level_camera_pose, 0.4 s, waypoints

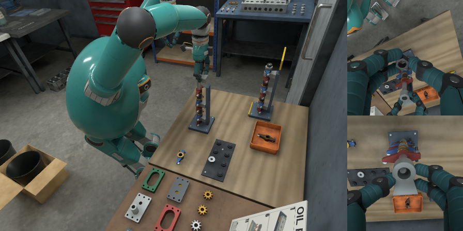R 63 502 770, 0 100 1, 43 -1 90, 21, tips 0 -19 144, 12 19 146, -12 19 146. L -49 410 910, -2 100 0, 82 1 57, 7, tips 0 12 145, 12 -12 146, -12 -13 147. Base. Camera 780, -7 68 73, 100 10 0
R516626442500600501543499590021t500500500i500500500m500500500 L488602477498600500582501557007t500500500i500500500m500500500 B500500500

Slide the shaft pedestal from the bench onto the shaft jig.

R516627442501600502543498590006t500522490i500480492m500481493 L488602478498600500582501557000t500494497i500504498m500506498
